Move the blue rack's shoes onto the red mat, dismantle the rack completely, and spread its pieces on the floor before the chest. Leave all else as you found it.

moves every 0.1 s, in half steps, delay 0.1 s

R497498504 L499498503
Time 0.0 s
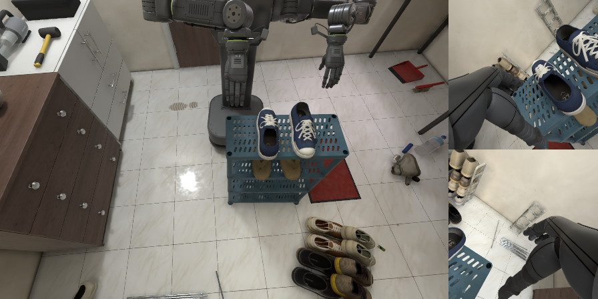C561 R506622368500600500496500400081t513490603i518589604m503590605r489590602l476588586e440587429 L589646410500600500504500600080t513510603i518411604m503410605r489410602l476412586e638626486

Lt500501500i500498500
Lt500507497i500492496m500495498r500498499
L497498502t500514493i500488493m500490494r500492496l500496497
R498500501 Lt499517489i500483489m500482488r500486492l499491493
Lt499515489i500484489m500487490r500485490l498485486
Li500488490m500491493
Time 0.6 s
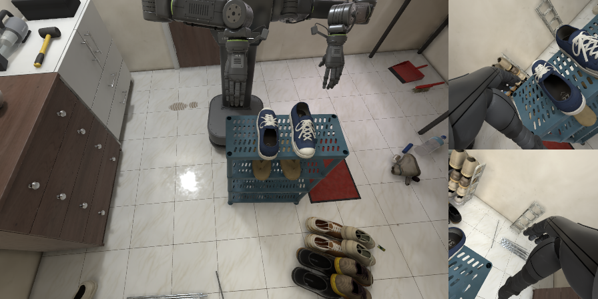C561 R506622368500600500496500400081t513490603i518589604m503590605r489590602l476588586e440587429 L589646410500600500504500600080t512525596i518400599m503398598r489400597l476408583e638626486

Lt501504495i500492492m500494495r500494495l499491491
Lr500495495
Li500498497l499497497
Rt500499500i500502500 Ll499497497
Rt500493497i500508496m500505498r500502499 Ll499497496
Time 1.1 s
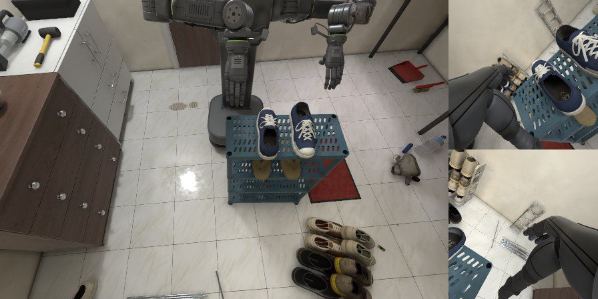C561 R506622368500600500496500400081t513490603i518589604m503590605r489590602l476588586e440587429 L589646410500600500504500600080t513531589i518390590m503390591r489390589l475398574e638626486

Rt499487493i500516491m500512493r500508496l500504497 Ll499497497
Rt500483488i500521486m500515490r500512493l499510493
Rt499485489i500515489m500514490r500518487l498515486
Rt499491492i500510491m500511492
Rt500496496i500506494m500507495
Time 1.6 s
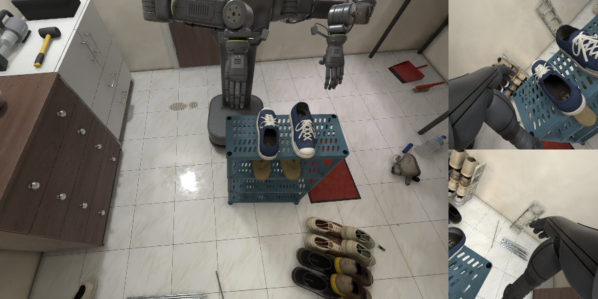C561 R506622368500600500496500400081t512472592i518608594m503606595r489605593l476598578e440587429 L589646410500600500504500600080t513531589i518390590m503389591r489389588l474395570e638626486

Ri500502497m500504497r500504497
Rt501499499
R499498503501500497500l499503496
R507502508503500494500
R518510515509498483500e496506497
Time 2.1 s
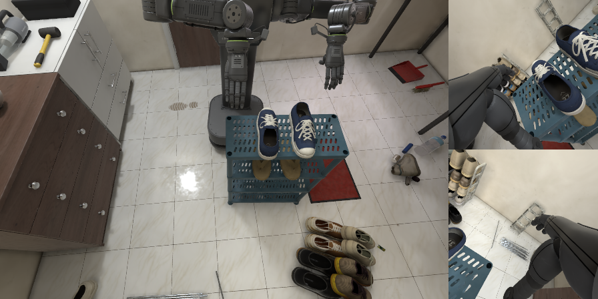C561 R506622368501600501496501400081t512469589i518610590m503611591r489611588l475602574e440587429 L589646410500600500504500600080t513531589i518390590m503389591r489389588l474395569e638626486

R533518525518496471500l499503496e494510497
R550522536527498455500e490516494
R570522550539500439500e488524491
R586516564552506425500e487530489
R599500575566512413500e485542485
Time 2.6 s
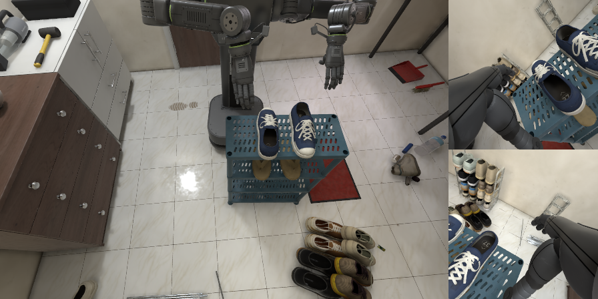C561 R515626374523596515499516401081t512469589i518610590m503611591r489611588l474603572e438589428 L589646410500600500504500600080t513531589i518390590m503389591r489389588l474395569e638626486

R604476579579520400500e482548485
R601446574595530392500e478556485
R587416561611538387500e476560486
R566392536626546386500e474566487
R538376502643552388500e474568490
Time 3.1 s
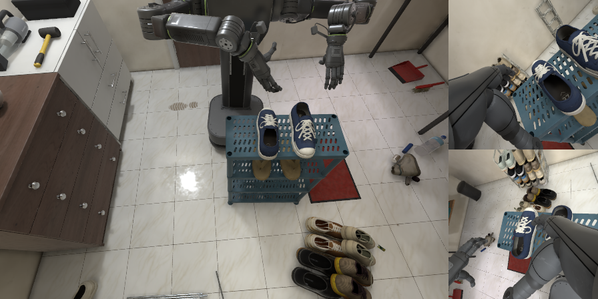C561 R540616392584525548517571431081t512469589i518610590m503611591r489611588l474604572e434599425 L589646410500600500504500600080t513531589i518390590m503389591r489389588l474395569e638626486

R505378460659554390500e473574492
R471396420672556394500e472576495
R443434385683556402500e472576500
R419482364690554409500e471580502
R407540362696548415500e472580504
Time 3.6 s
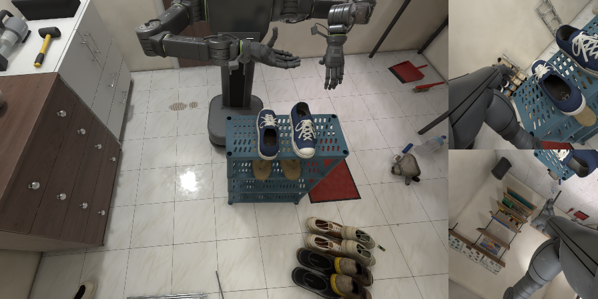C561 R540592380577438488563577505081t512469589i518610590m503611591r489611588l474604571e429612424 L589646410500600500504500600080t513531589i518390590m503389591r489389588l474395569e638626486

R405592375697544422500e472574511
R409638404694540428500e475572512
R415670435687538441500e477564513
R413680459670542460500e475552516
R398676477647544489500e473530517
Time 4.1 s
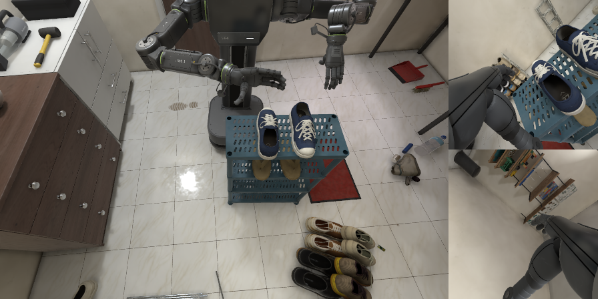C561 R518616351529507405595483527081t512469589i518610590m503611591r489611588l474604571e423627426 L589646410500600500504500600080t513531589i518390590m503389591r489389588l474395569e638626486

R386662497624540513500e472508516
R385642521609528526500e472498516
R398616543595516527500
R415588557583506525500
R430562562571500520500
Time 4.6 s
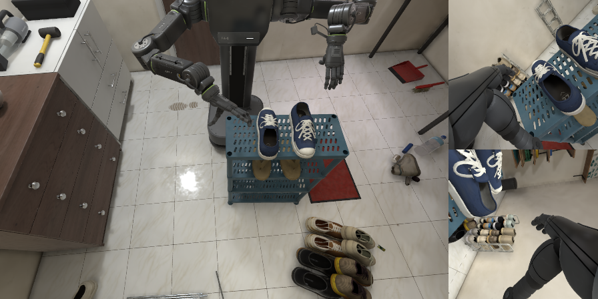C561 R495651354503580440598486487081t512469589i518610590m503611591r489611588l474604571e417631430 L589646410500600500504500600080t513531589i518390590m503389591r489389588l474395569e638626486

R445542558558496513500
R459526550544494510500
R474514535531496506500
R486506519
R493500508
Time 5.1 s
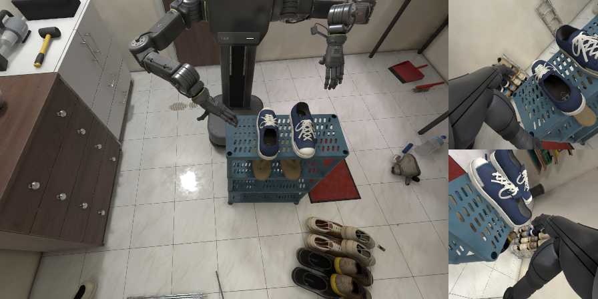C561 R485659365497596472599499487081t512469589i518610590m503611591r489611588l474604571e414630431 L589646410500600500504500600080t513531589i518390590m503389591r489389588l474395569e638626486

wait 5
R497498504
hold
hold
R499498503
hold
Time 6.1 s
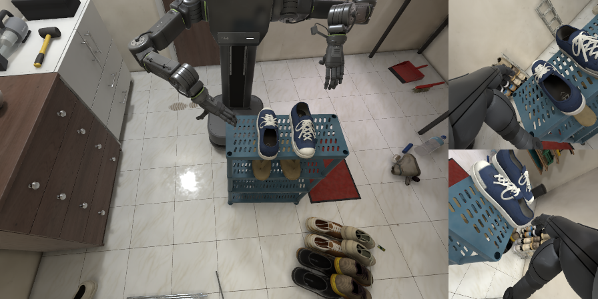C561 R485659366496596473599500487081t512469589i518610590m503611591r489611588l474604571e413629431 L589646410500600500504500600080t513531589i518390590m503389591r489389588l474395569e638626486

hold
B500501500
B500508501
B501521503
B502535505
B502545506
B502552507
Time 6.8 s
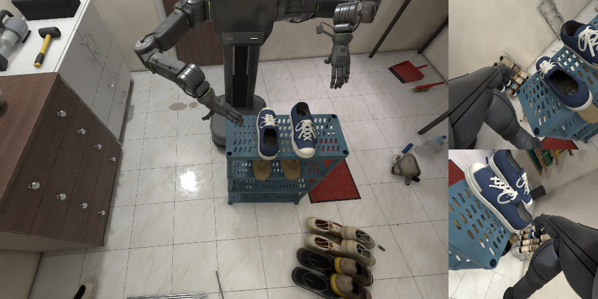C561 R493659365497596473599499488081t512469589i518610590m503611591r489611588l474604571e423629430 L597645410501600500504500600080t513531589i518390590m503389591r489389588l474395569e647626487

B502556508
B502555508
B502550507
L497498502 B502543506
B501532505
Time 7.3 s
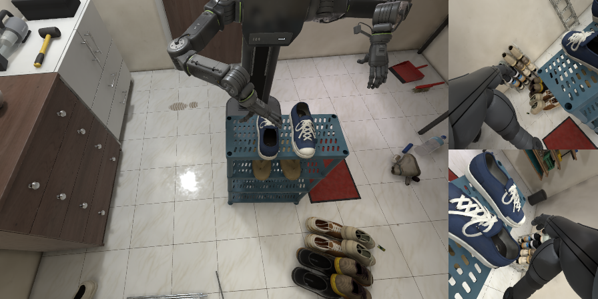C561 R528659362497596473600500491081t512469589i518610590m503611591r489611588l474604571e454629425 L631646410500600500501500600080t513531589i518390590m503389591r489389588l474395569e676626488

B501519503
hold
hold
hold
hold
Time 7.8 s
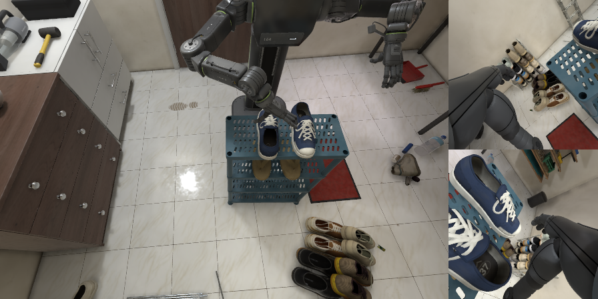C561 R538659361498596473600500492081t512469589i518610590m503611591r489611588l474604571e464629424 L640646410500600500500500600080t513531589i518390590m503389591r489389588l474395569e686626489

hold
hold
hold
hold
hold
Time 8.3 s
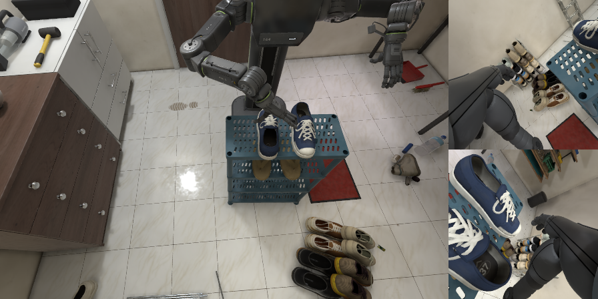C561 R539659361498596473600500492081t512469589i518610590m503611591r489611588l474604571e464629424 L640646410500600500500500600080t513531589i518390590m503389591r489389588l474395569e686626489

L499500503
L501504502501502502500
L503508501502504503500
L504512500503508505500e498522501
L503516498502510508500e497528504
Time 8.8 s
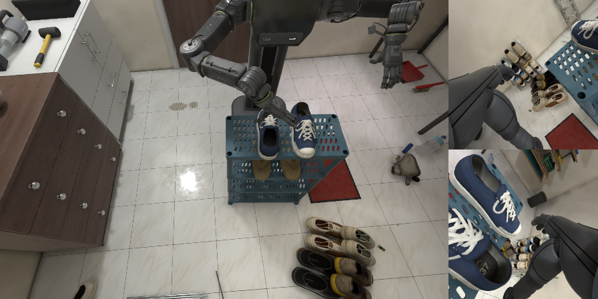C561 R538659361498596473600500492081t512469589i518610590m503611591r489611588l474604571e464629424 L640647410499600501501499600080t513531589i518390590m503389591r489389588l474395569e686627489

L501520497502514508500e496536500
L494526494501518511500e495540498
L485532490501524513500e492548491
L475534484500530516500e490554483
L462534478498536517500e488558470
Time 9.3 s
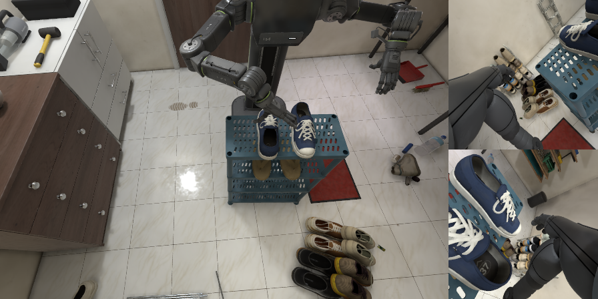C561 R538659362498596473600500492081t512469589i518610590m503611591r489611588l474604571e464629424 L640651409492600503512498599080t513531589i518390590m503389591r489389588l474395569e685635489

L446532473496540518500e483560457
L430530468494546517500e479558443
L413524464491554517500e474554430
L398518461485558515500e470546418
L385512459483562510500e466536407
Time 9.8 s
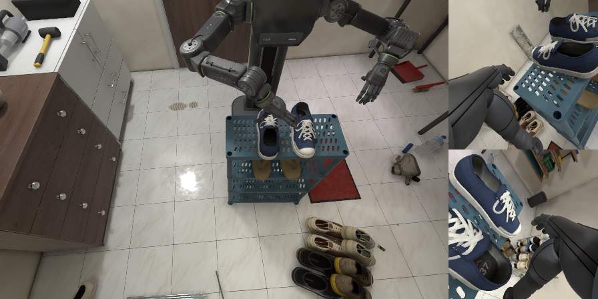C561 R538659362498596473600500492081t512469589i518610590m503611591r489611588l474604571e464629424 L628659403482598505542503591080t513531589i518390590m503389591r489389588l474395569e681647480

L376506462481564506500e462524400
L371498467479566503500e459506394
L372494473476566498500e457492395
L378492479475564493500e459474399
L386492486475562489500e460460403
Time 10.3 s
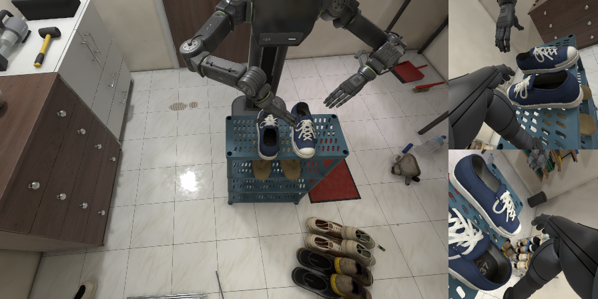C561 R538659361498596473600500492081t512469589i518610590m503611591r489611588l474604571e464629424 L600660394481598501581515556080t513531589i518390590m503389591r489389588l474395569e674651459

L400492490476558486500e460450412
L415494492477552483500e460444421
L430496493478544480500e465438433
L444498495480538481500e470442446
L459500496483532482500e474448457
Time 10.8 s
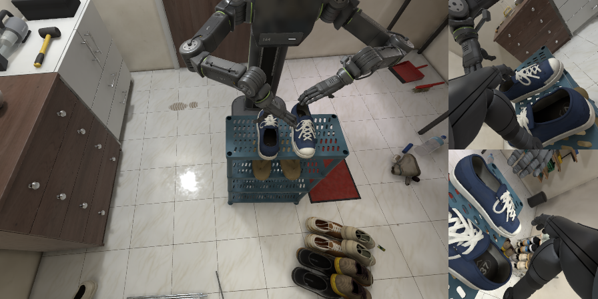C561 R538659361498596473600500492081t512469589i518610590m503611591r489611588l474604571e464629424 L581659391492599491598510518080t513531589i518390590m503389591r489389588l474395569e665640441

L470500496485526485500e477456467
L480500497488520486500e485460477
L487498498492512491500e488472484
hold
hold
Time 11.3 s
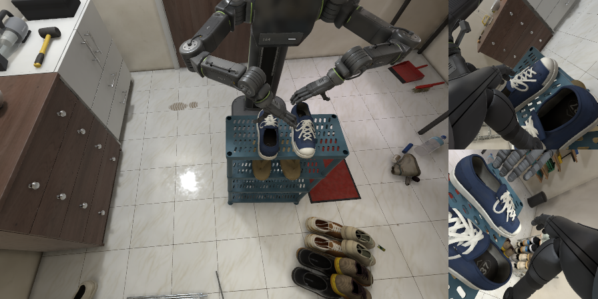C561 R538659361498596473600500492081t512469589i518610590m503611591r489611588l474604571e464629424 L576660389499599483600501501080t513531589i518390590m503389591r489389588l474395569e661631434

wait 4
L499498503
hold
hold
R495528507500504500500 L501530506497504499500
R492558511500508500500 L502560508
R491582512500508500500 L502582508499504498500
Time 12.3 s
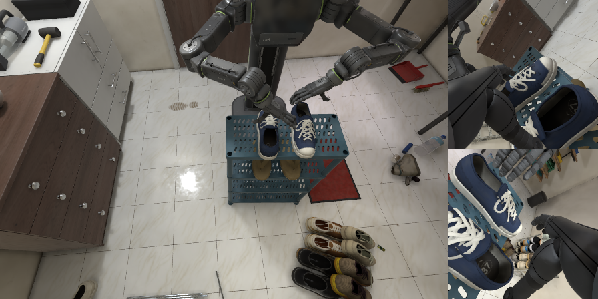C561 R538662362497596473600500491081t512469589i518610590m503611591r489611588l474604571e464630424 L576662390500598482600500500080t513531589i518390590m503389591r489389588l474395569e661631434

R491586509500508500500 L501584506500504500500
R495580507 L500578504
R496572505 L501570502
R497566504 L501566502
R499560503e505522504 L499562503e497520504
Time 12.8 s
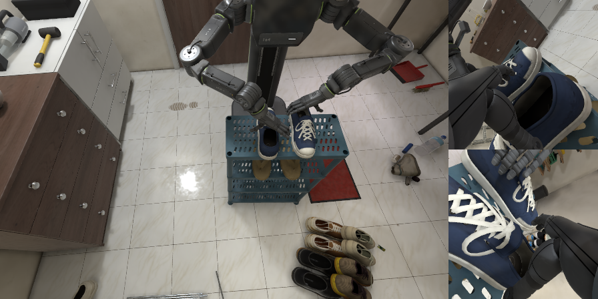C561 R537679363496596474599500486081t512469589i518610590m503611591r489611588l474604571e462638427 L576679390500598482600500498080t513531589i518390590m503389591r489389588l474395569e661638436

R501542502 L499542503e497514502
R501522502 Le498506501
L502506503
R499500503
R499498503 L499500503
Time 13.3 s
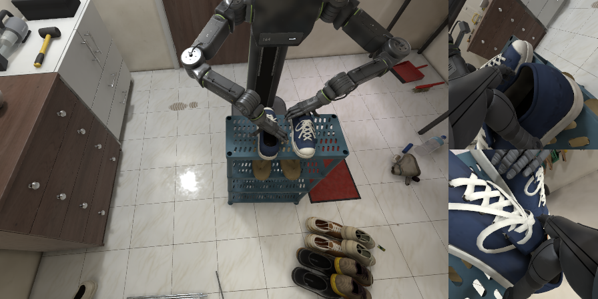C561 R537686363496596473599500487081t512469589i518610590m503611591r489611588l474604571e462641427 L577686390500598482600500498080t513531589i518390590m503389591r489389588l474395569e661641436

hold
Rt500505505i500494505m500493505r500494505l502495506 Lt500495505i500506505m500506505r500505505l502504505
Rt500510508i500488509m500488509r500488509l502490510 Lt500490509i500511509m500511509r500511509l503509509
Rt500511508i500488509m500487509r500487509l502489510 Lt500489509i500512509m500512509r500511509l502509509
Rt500509506i500487508m500487508r500487508l501489509 Lt500492506i500513509m500512509r500513508l501510509
Ri500488507m500487506r500488507l501490507 Lt500495503i500514508m500513507r500513507l500509508
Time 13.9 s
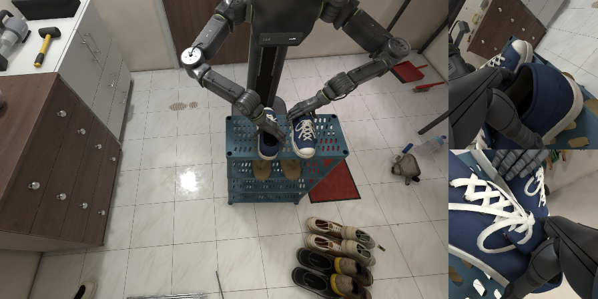C561 R537686363496596473599500487081t513476596i518600597m503601599r489601595l476596580e462641428 L576686390500598482600500498080t513523596i517399597m503398598r489398595l476402577e661641436

Rt500503502i500488506m500488505r500489505l500490507 Lt500497501i500514506m500513505r500513505l500510508
Rt500504502i500495502m500489503r500489503l500491505 Lt500495502i500515503m500513502r500511503l501510506
Rt500506503i500502498m500490501r500489501 Lt500494503i500509501m500511500r500510501l501510506
Rt500508504m500499500r500488500l500495502 Lt500492504i500495499m500512500r500512500
Rt500510504r500502500l500498501 Lt499492504m500513501r500512500l500503502
